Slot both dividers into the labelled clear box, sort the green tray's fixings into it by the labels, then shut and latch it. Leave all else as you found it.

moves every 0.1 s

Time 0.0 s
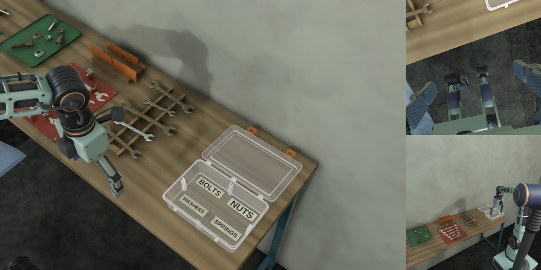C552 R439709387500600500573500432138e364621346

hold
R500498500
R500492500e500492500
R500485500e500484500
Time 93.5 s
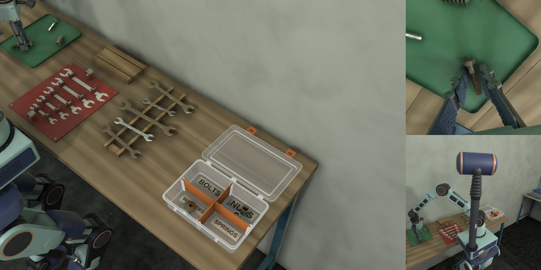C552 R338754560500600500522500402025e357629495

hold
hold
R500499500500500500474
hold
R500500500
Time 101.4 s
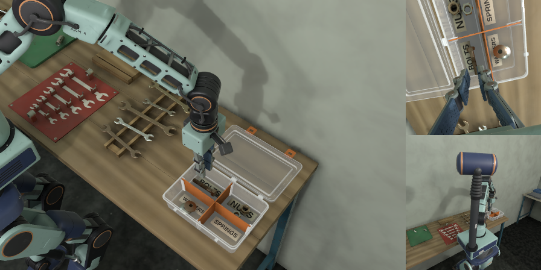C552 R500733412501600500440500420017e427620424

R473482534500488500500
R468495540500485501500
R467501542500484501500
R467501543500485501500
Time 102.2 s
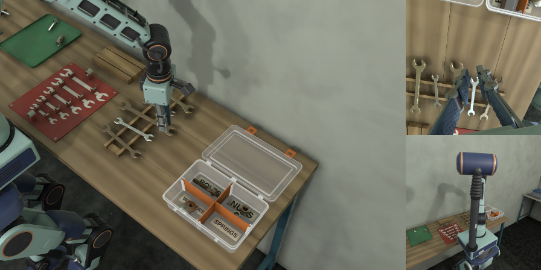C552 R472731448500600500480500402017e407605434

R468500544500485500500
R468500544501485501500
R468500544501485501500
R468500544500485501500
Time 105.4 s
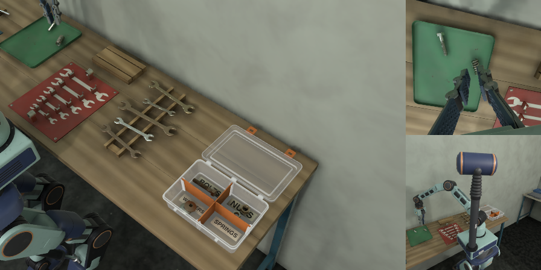C552 R369735569500600500598500480017e379627492

R501510498500500500511
R501520495
R500527494
R500529495
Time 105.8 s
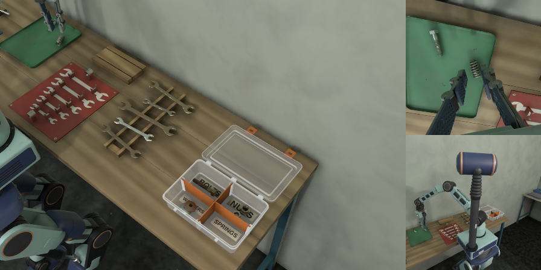C552 R369744567500600500598500480028e379629493

R500528497
R501523499
R500517499
R500511500501500499500
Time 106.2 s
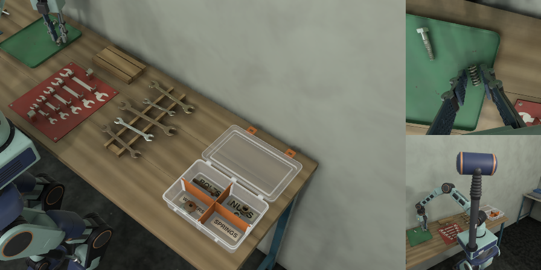C552 R369753567500600500598500479028e379633496

R500506500
R500502500500500500500
hold
hold
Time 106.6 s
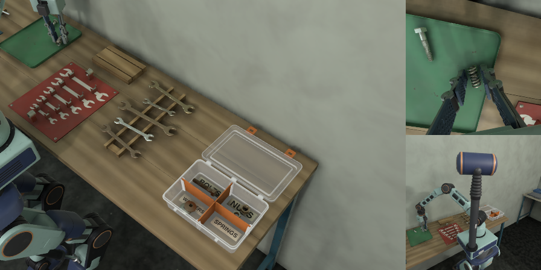C552 R369754567500600500598500479028e379634496

R499500500500500500472
hold
R500500500
hold
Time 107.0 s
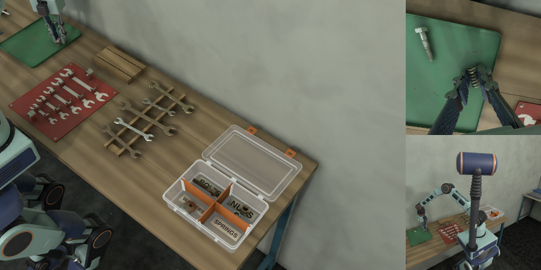C552 R369754567500600500598500479018e379634496

hold
hold
R501487499
R502474497
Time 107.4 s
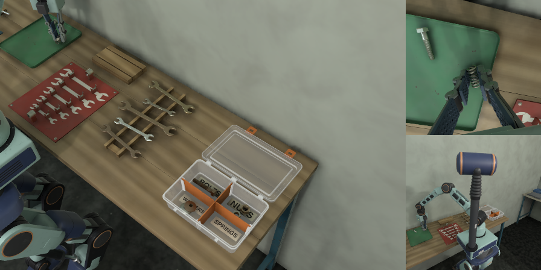C552 R369751567500600500598500479018e379633495

R509465488e508476480
R517464477
R526468467
R529474461499501501500
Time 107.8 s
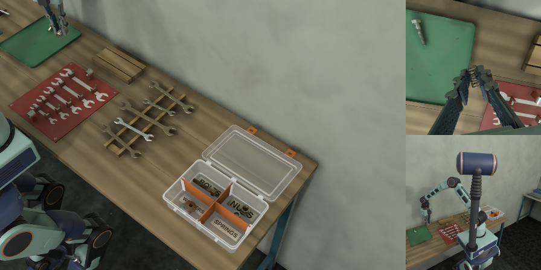C552 R378737556500600501598500479018e383620484

R532481459
R534485458499501500500
R536490459
R537494459
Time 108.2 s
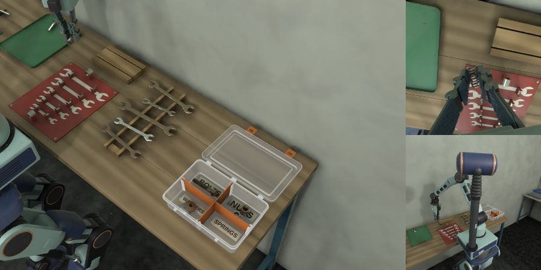C552 R393731537500600501598500478018e387609469

R539497458499501500500
R538499459
R538500460
R538500460
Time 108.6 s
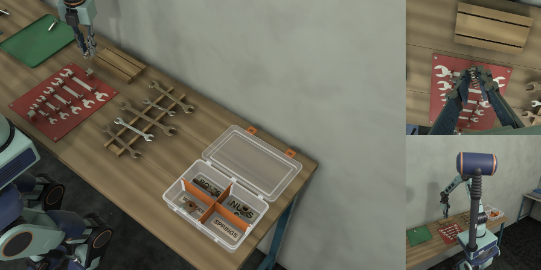C552 R407730522500600501597500477018e391604457

R538500459500501500500
R539500458
R538500458
R537500459499501500500
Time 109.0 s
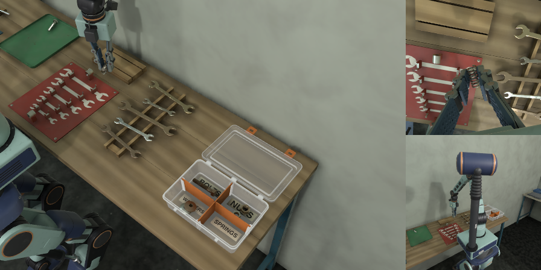C552 R426731502499600501597501476018e394601447

R537500458
R536500457
R535500456
R535500456499501499500
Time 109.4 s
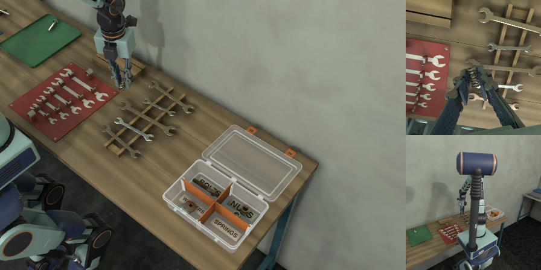C552 R442731483499600501597501476018e397600439

R535500456e509501480
R533500455
R532500454500501500500
R532500454
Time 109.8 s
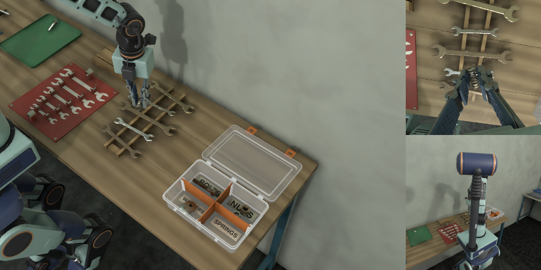C552 R456730464499600501597501474018e401601430

R532500454
R531500452
R529500452499501499500
R528500452
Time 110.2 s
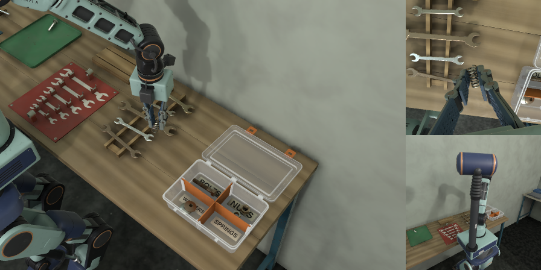C552 R469731443500600501596501473018e406603423

R528500452
R528500451
R527500451500501500500
R528500451
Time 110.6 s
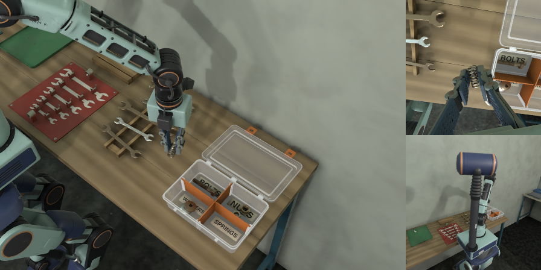C552 R482730422499600501596501473018e412607414

R528500452
R528501451499501499500
R528501452
R529501453
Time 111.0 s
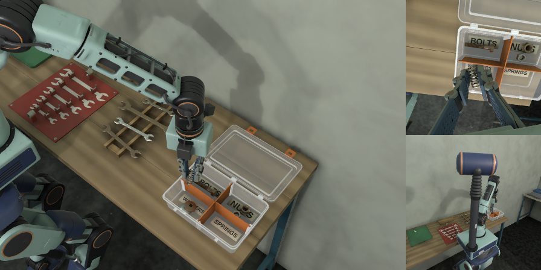C552 R494731401500600501596501472018e419614405

R531501454
R532502454500501500500
R531502456
R528503462499501499500
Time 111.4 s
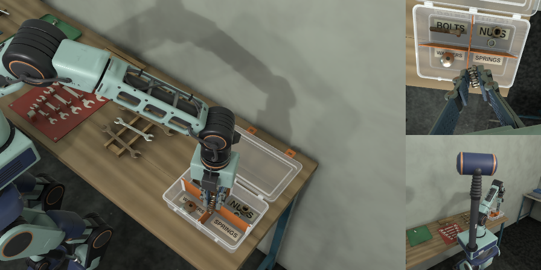C552 R508731381499600501596501471018e428626397

R520509473
R511514485
R505510494
hold
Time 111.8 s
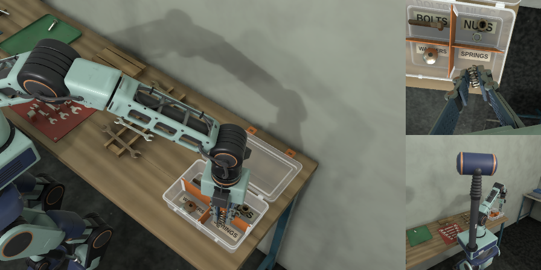C552 R512735376500600500596500471018e433634393

hold
hold
R501509500
R501519500
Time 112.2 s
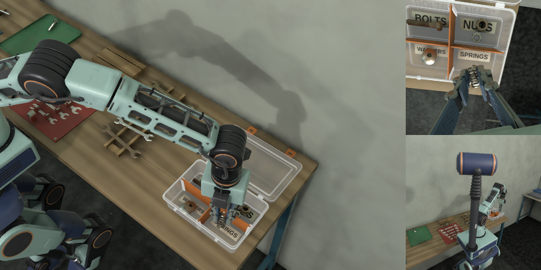C552 R512738376500600500596500471018e433635393

R501528500
R501529500
R500528500
R500523500
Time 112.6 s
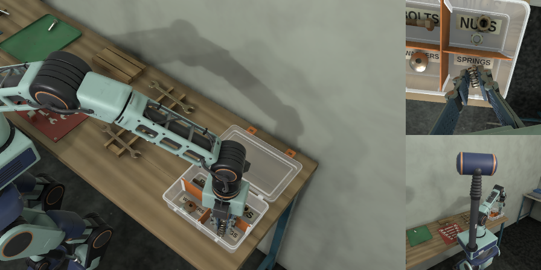C552 R513748376500600500596500470018e436640392

R499517501
R499512501
R500506500
hold
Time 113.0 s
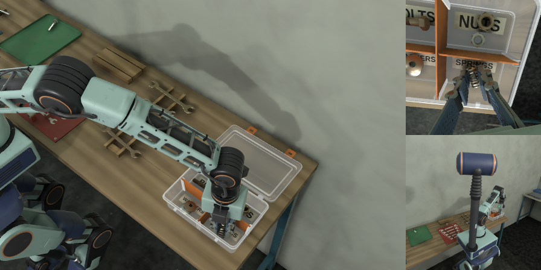C552 R513754376500600500596500470018e437643392

R500499500500499500500
hold
hold
R501500500500500500510
